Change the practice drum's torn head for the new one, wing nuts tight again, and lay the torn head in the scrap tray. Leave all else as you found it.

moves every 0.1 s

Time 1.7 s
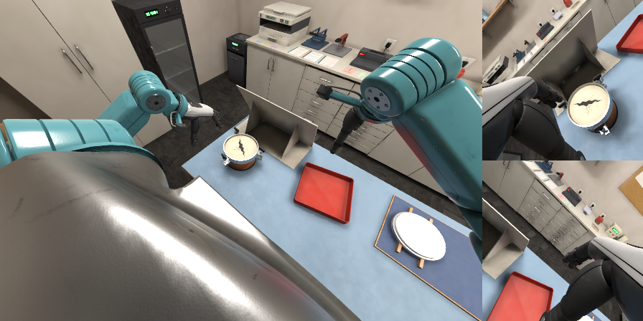C555 R568581323500600500567500574096t515488623i521606624m504606625e592562251 L472605348500600500433500426096t515512623i521394624m504394625e401587294

hold
B499505500
B498514500
B497522500
B497519500
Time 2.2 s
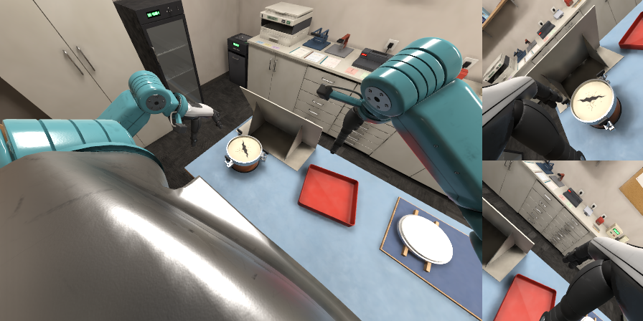C555 R568581323500600500567500574096t515488623i521606624m504606625e593562250 L472605348500600500433500426096t515512623i521394624m504394625e402587294

hold
B500501500
B501500500
B500502500
B499503500
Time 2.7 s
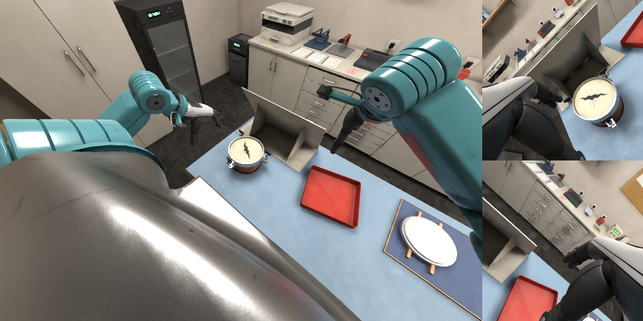C555 R568581323500600500567500574096t515488623i521606624m504606625e592562251 L472605348500600500433500426096t515512623i521394624m504394625e401587294

B499504500
B499505500
B499506500
B499507500
B499508500
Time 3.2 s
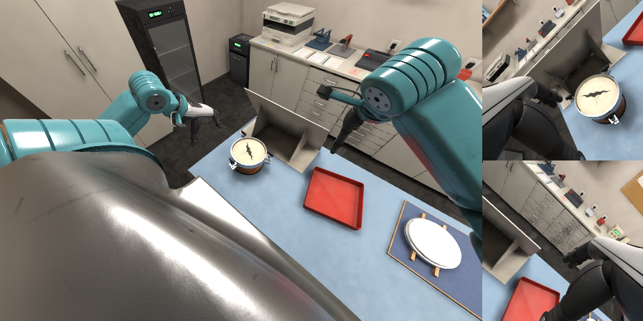C555 R568581323500600500567500574096t515488623i521606624m504606625e592562251 L472605348500600500433500426096t515512623i521394624m504394625e401587294

B499508500
B499509500
B499509500
B499509500
B499510500
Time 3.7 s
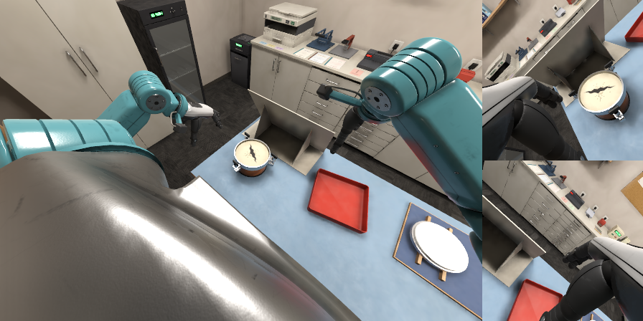C555 R568581323500600500567500574096t515488623i521606624m504606625e593562251 L472605348500600500433500426096t515512623i521394624m504394625e401587294

B499510500
B498510500
B498511500
B498511500
B499511500
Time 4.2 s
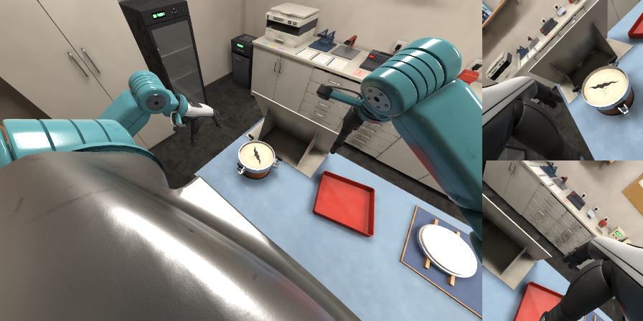C555 R568581323500600500567500574096t515488623i521606624m504606625e593562251 L472605348500600500433500426096t515512623i521394624m504394625e401587294

B499510500
B499510500
B498510500
B498510500
B499509500
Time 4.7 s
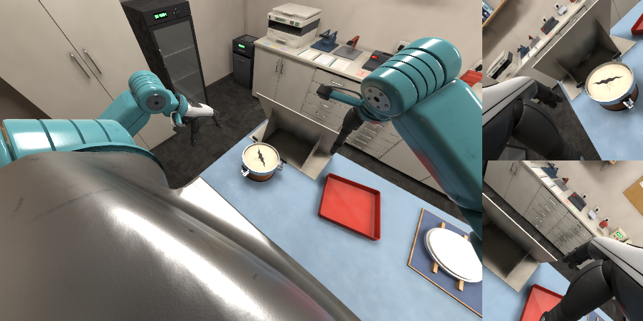C555 R568581323500600500567500574096t515488623i521606624m504606625e593562251 L472605348500600500433500426096t515512623i521394624m504394625e401587294

B499508500
B499508500
B499508500
B499507500
B499506500
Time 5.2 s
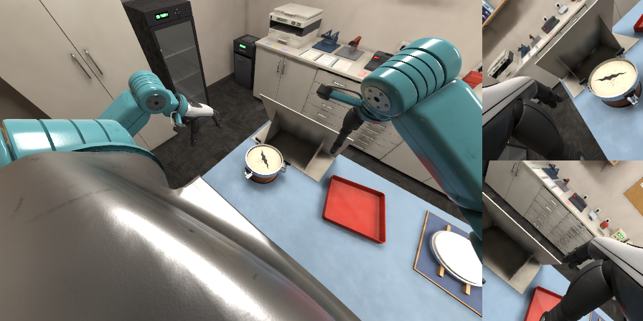C555 R568581323500600500567500574096t515488623i521606624m504606625e593562251 L472605348500600500433500426096t515512623i521394624m504394625e401587294

B499505500
B500504500
B500503500
B500503500
hold
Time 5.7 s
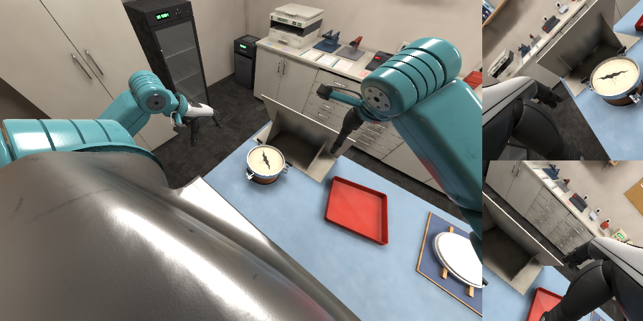C555 R568581323500600500567500574096t515488623i521606624m504606625e592562251 L472605348500600500433500426096t515512623i521394624m504394625e401587294

hold
hold
hold
hold
hold
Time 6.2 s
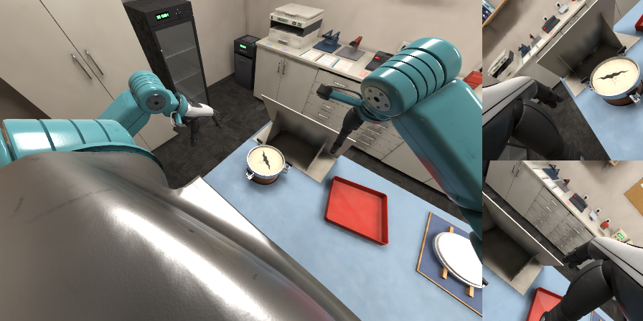C555 R568581323500600500567500574096t515488623i521606624m504606625e592562251 L472605348500600500433500426096t515512623i521394624m504394625e401587294

hold
hold
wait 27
L494503490494502504500
L487506479488505508500
L482508472483507511500
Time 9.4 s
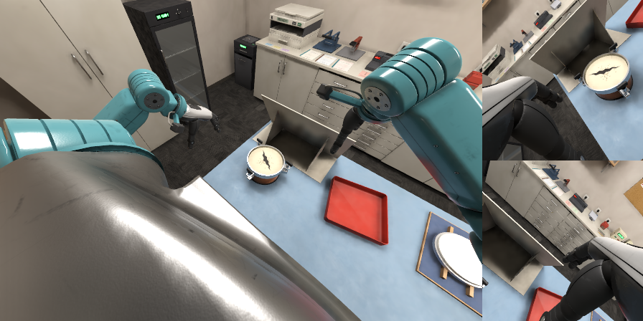C555 R568581323500600500567500574096t515488623i521606624m504606625e592562251 L469606343494600492431490428096t515512623i521394624m504394625e399585295

L480509469481507513500
L480509469482507514500
L483509472484507513500
L486507477487506511500e491483507
L489505483491504508500e491479507
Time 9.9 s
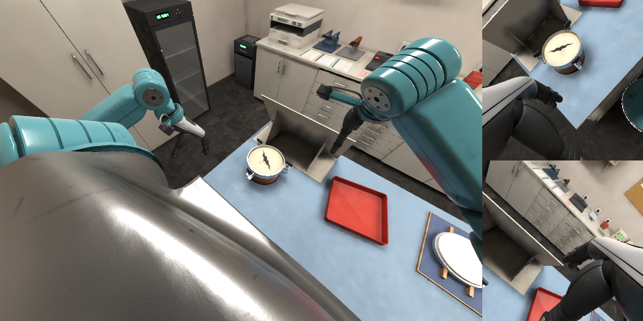C555 R568581323500600500567500574096t515488623i521606624m504606625e592562251 L459610328471590466429456445096t515512623i521394624m504394625e395577298

L494503490495502505500e494485505
hold
hold
hold
R502505499500501500500t500505501i500495501m500494500 L513500501501504498500t500495501i500505501m500506500
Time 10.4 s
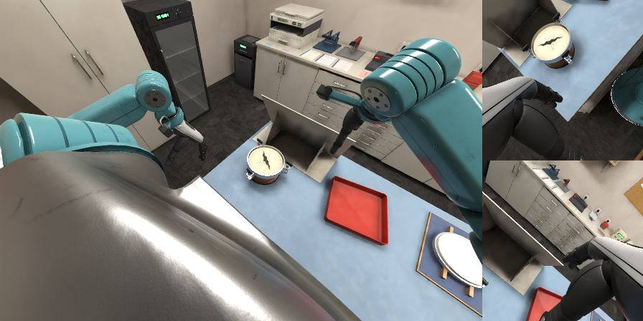C555 R568581323500600500567500574096t515488623i521606624m504606625e592562251 L457611325466587463430451448096t515512623i521394624m504394625e394574300

R504511498500503500500t500511501i500489501m500489500e505501496 L528501502503508497500t500489501i500511501m500511500
R506515498500504500500t500511501i500488501m500488500e508499494 L540501503504511495500t500489501i500512501m500512500
R507515499500504500500t500512500i500488500m500488500e509496494 L544501503504513494500t500488500i500512500m500512500
R506512499t500512500i500489500m500488500e507496495 L536501501504511495500t500488500i500511500m500512500
R503509499500502500500t500512500i500489500m500488500e505498496 L525501501503507496500t500488500i500511500m500512500
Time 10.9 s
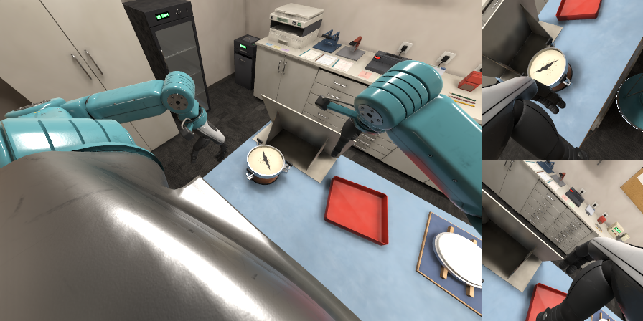C555 R570588322500600500571500571070t515504624i521588626m504590625e595561249 L475611326466591475418458460070t515496624i521412626m504411625e400564318

R502507498t500513500i500489500m500488500e504498497 L520500501502505496500t500487500i500511500m500512500
R502506498500502500500t500511500i500489500m500488500e503499498 L519500501501505497500t500489500i500511500m500512500
R503506499t500510500i500488500m500488500e503499498 L518501501501505497500t500490500i500512500m500512500e511480518
R504508499500502500500t500509500i500487500m500488500e503499498 L520501502502505497500t500491500i500513500m500512500e513510510
R505511498500503500500t500509500i500494500m500495500e504499497 L528501502502508495500t500491500i500512500m500512500e523544505
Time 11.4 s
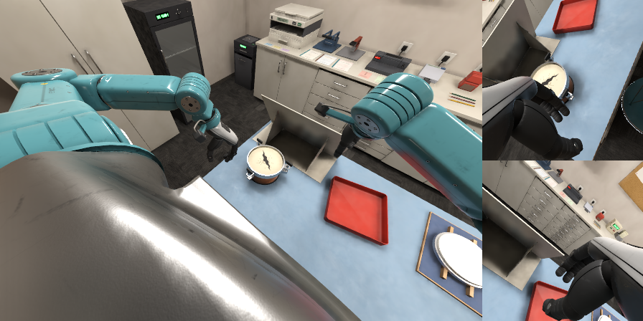C555 R572592322500600500573500568035t515520624i521570626m504571625e597561247 L485612327469593481413464466035t515480624i521429626m504429625e406557328

R506515498500504500500t500508500i500495500m500495500e504502496 L537501502503511494500t500490500i500506500m500505500
R508519498500504500500t501508498i500493498m500496499 L544501502503513494500t500494500m500502500
R509521497500505501500t500500499i500498500m500498500 L550501503503514493500t501491498i500508498m500504499
R509522497500505501500t500504499i500496499m500498499 L553501503503515492500t500499500i500502500m500502500
R509522497500505500500t501515496i500490497m500495498 L554502503503516491500t500495499i500504499m500502499
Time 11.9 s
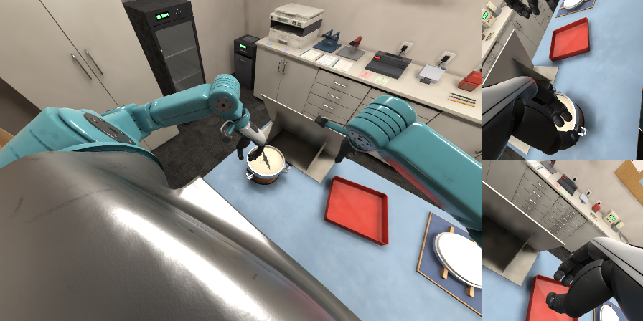C555 R576601320500600500578500562022t515528623i521564625m504566625e598564245 L508612329476597492404475486014t516468624i521440625m504438625e428581332

R508521497500505499500t500500501i500501500m500500501 L554502503503516491500t501484495i499510497m500505498
R508520497500505500500t500505499i500498499m500498500 L554502504502516491500t499500500i500499500m500501500
R507518497500504500500t499491502i500508502m500503501 L553501504501516491500i500496501m500499501
R506516498500503500500 L551501504501515491500t499509503
R505514498500503500500 L546502504501514492500
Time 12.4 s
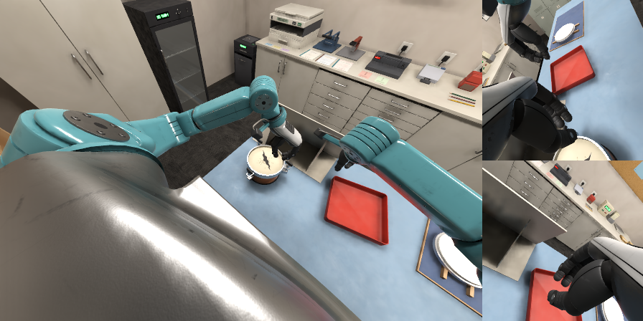C555 R580611319500600500583500556019t515531623i521564625m504565625e598569243 L537613331490599499402490515014t515467624i521439625m504438625e452588334

R504512498500503500500t500498501 L540503504500512493500
R503511499 L532504503500509494500i500499500
R501510500500501500500 L522508502500506495500
R500507500 L513508501500503497500
L505505500
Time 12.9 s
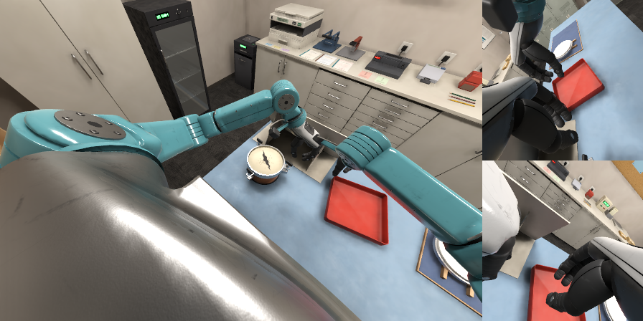C555 R581616318500600499585500553022t515528624i521565625m504566625e597572242 L552616333499600500404499529016t515469625i521438625m504438625e463589333

R500501500 L501501500
hold
hold
L500500500
B500500509
B500500525
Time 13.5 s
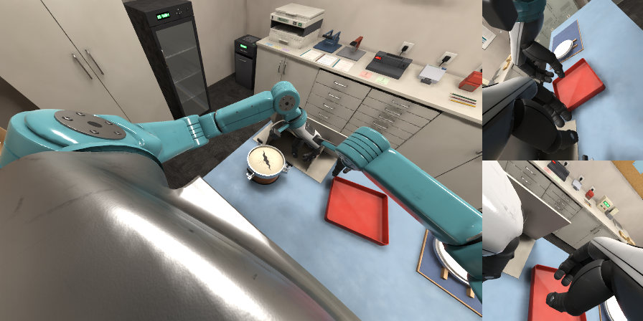C555 R581617318500600500585500553022t515529624i521565625m504566625e597572242 L553617333499600500404499529016t515469625i521438625m504438625e463589333

B500500542
B500500554
B500500560
B500500559
B500500552
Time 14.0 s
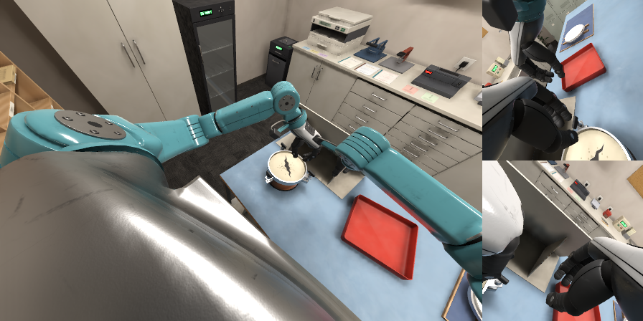C555 R581617318500600499585500553022t515529624i521566625m504566625e597572241 L553617333499600500404499529016t515469625i521438625m504438625e464589332

B500500538
B500500520
hold
hold
hold
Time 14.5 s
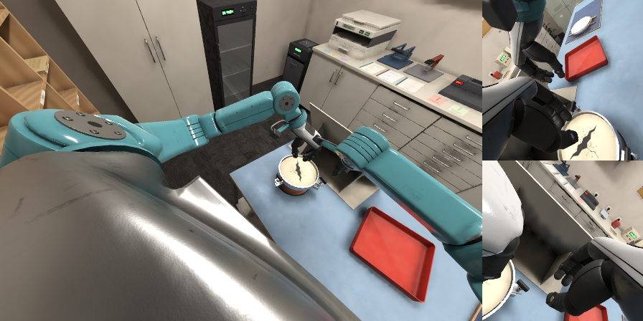C555 R581617318500600500585500553022t515529624i521566625m504566625e597572242 L553617333499600500404499529016t515469625i521438625m504438625e464589333

hold
hold
R500503500e497510499 L500503500
R500510500e491529497 L500510500e499508502
R500519500e486545496 L500519500e499516503
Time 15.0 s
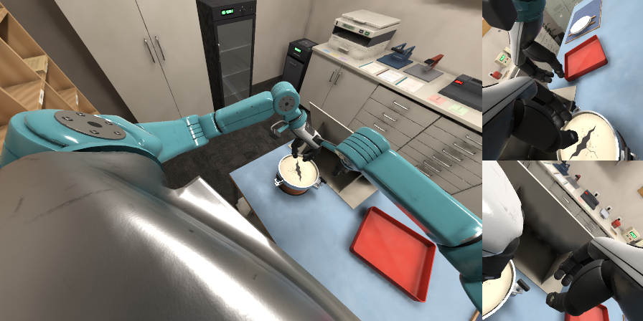C555 R581617318500600500585500553022t515529624i521566625m504566625e595576241 L552617332499600500404499529016t515469625i521438625m504438625e463589333

R500525500e484551496 L500525500e499521503
R500528500e484549497 L500527500e499523502
R500525500e485543498 L500524501e499522503
R500521500e486539499 L500521500e500521503
R500520500e484539500 L500520500e500520504
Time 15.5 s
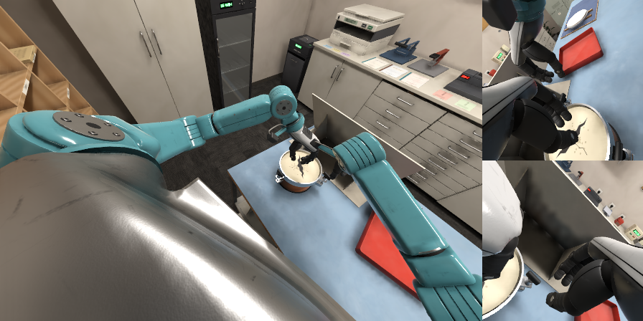C555 R579619317500600499585501553022t515529624i521566625m504566625e586588238 L551618331499600500404499529016t515469625i521438625m504438625e461589332

R500516500e483538501 L500516500e500519505
Re482530502 L500508500e500512505
L500501500
hold
hold
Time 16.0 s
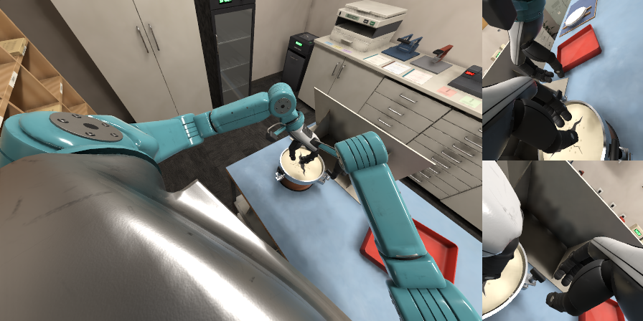C555 R579616315500600500585500553022t515529624i521566625m504566625e579594237 L550616330499600500404499529016t515469625i521438625m504438625e460588333

R500502500
hold
R502502502 L502503503
R506506507 L508509509
R510510511 L512515514
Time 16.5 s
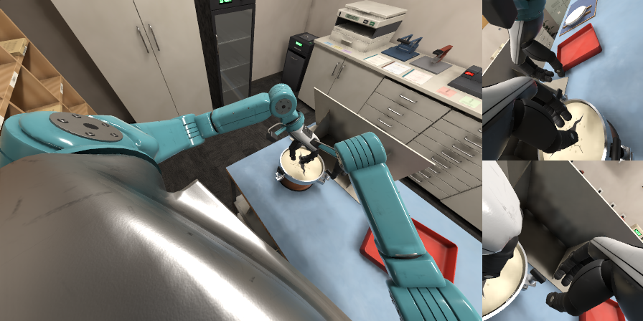C555 R580617317500600500585500553022t515529624i521566625m504566625e579594237 L551618331499600500404499529016t515469625i521438625m504438625e462588333

R511512512 L512521513
R509512511 L508523510
R505511507 L504521505
R503510503 L501516502
hold
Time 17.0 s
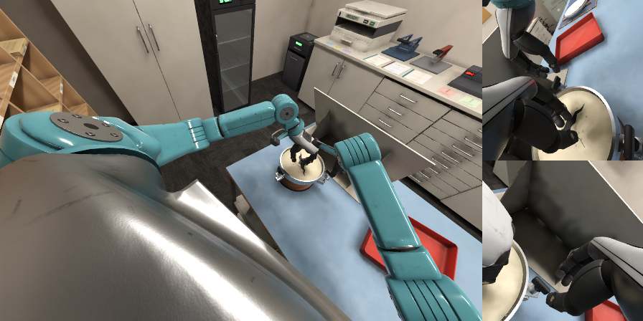C555 R583623321500600499585501553022t515529624i521566625m504566625e578593238 L555628336499600500404499529016t515469625i521438625m504438625e464590331

L500503499
hold
hold
R498506505t500502500i500499500m500499500 L501506499
R496512508500499500500t500505500i500496500m500495500e497498504 L501512499
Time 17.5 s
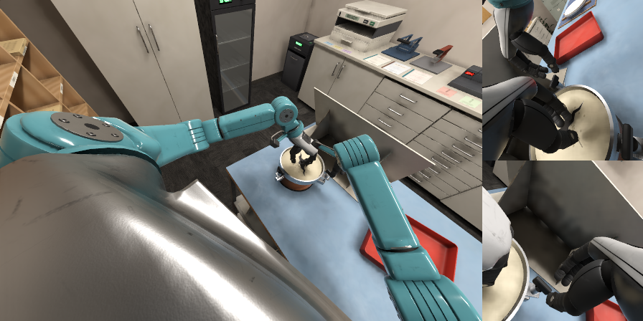C555 R583625322500600500585500553022t515529624i521565625m504566625e577593239 L555630335499600500404499529016t515469625i521438625m504438625e464591330

R496514507t500505500i500495500e501498502 L500516499
R499512503501496500500t500505500i500495500m500495500e506499497 L500515500
R501507501501479500500i500495500m500496500e518500486 L500512500
R502503501500459500500t501510497i500494498m500497499e530499477 L499515499
R503501502500449500500t500501500i500498500m500498500
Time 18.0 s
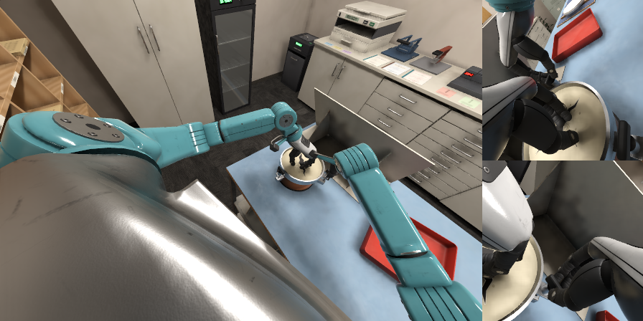C555 R583630324500600500565500576009t516535624i521559625m504559625e584592235 L556633336500600501404500529017t515470624i521438625m504438625e465592330

R502500503500447500500t500507498i500495498m500498499
R502500503500452501500t498514496i499490497m500497499 Lt500498500
R501500503500460501500t497521492i499486495m500495498 L498515500
R500500503501476501500t493519493i500486495 Lt500497500i501499501
R500500503501490501500t491516494i501487496m500499499
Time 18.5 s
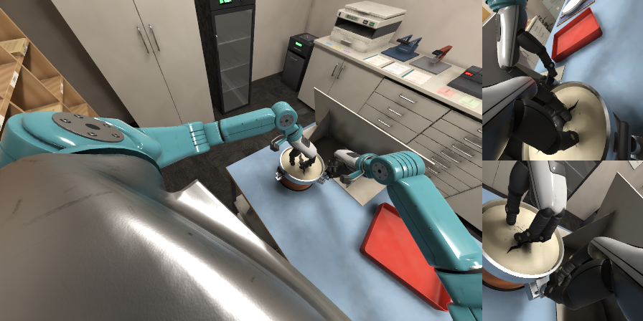C555 R583629324501600500498500600007t522535624i520561626m504554623e595587230 L556633336499600501404499529017t515470625i521438625m504438625e465592330

Rt490513495i501489496m500501500
Rt491511496i501490497 Lt499496499i500498501
Rt497509497m500501501
R502500502500501500500t501504499i500497499m500499500 Lt499496499
R502500502499503500500t503500500i499501500 Lt499495499
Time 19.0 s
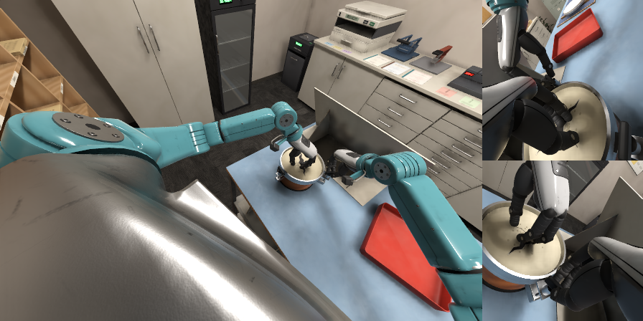C555 R583629325500600501496499600004t513537624i522557625m504556624e595587229 L556633336500600500404500529017t515471624i521439625m504438625e465592330

R502500502499506500500t502499500i499502500m500499499 Li500497501
R503501503500509500500t502499500i500503500m500501499 Lt499494499
R502501504500512500500t501498499i500504500m500502499
R503501504500513500500t500498500i500504501m500503500 Li500496501
R503501505500513500500t500492500i500509501m500510502 Lt499493499
